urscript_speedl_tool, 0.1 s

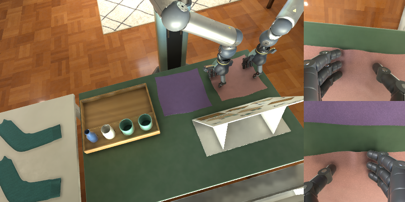R 276 915 643, -2 100 1, -27 -1 96, 57, tips 0 -44 145, 23 32 147, 0 31 147, -23 34 146. L 473 915 694, 0 100 1, 26 1 -97, 58, tips 0 44 145, 23 -33 147, 0 -31 146, -23 -30 146. Base. Camera 933, -8 87 49, 100 9 0

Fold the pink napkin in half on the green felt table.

speedl(in_tool([-0.002, 0.012, -0.001, 0.00, 0.00, 0.00]), a=5) # right
rq_move(162) # right
set_thumb([0.000, 0.000, 0.000]) # right
set_index([0.000, -0.028, 0.001]) # right
set_middle([0.000, -0.027, 0.001]) # right
set_ring([0.000, -0.025, 0.001]) # right
speedl(in_tool([0.000, -0.018, 0.004, 0.00, 0.00, 0.00]), a=5) # left
rq_move(162) # left
set_thumb([0.000, 0.000, 0.000]) # left
set_index([0.000, 0.026, 0.001]) # left
set_middle([0.000, 0.029, 0.001]) # left
set_ring([0.000, 0.028, 0.000]) # left
set_base([0.000, 0.000, 0.00])
